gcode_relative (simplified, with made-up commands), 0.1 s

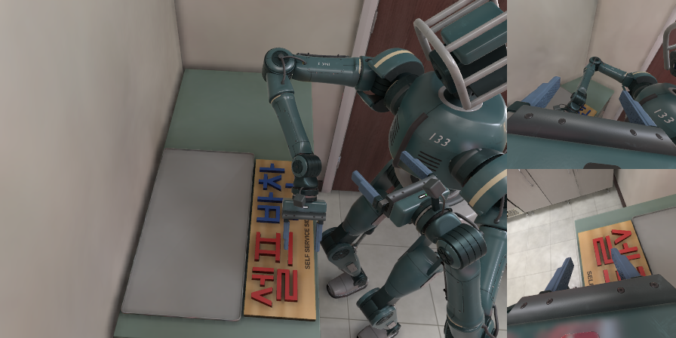R 446 47 944, 32 62 -72, 88 -47 -1, 70. L 346 124 1291, 5 -100 -7, -100 -5 0, 110. Base. Camera 825 531 1946, -28 -59 -76, -91 41 2

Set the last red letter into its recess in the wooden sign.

M2
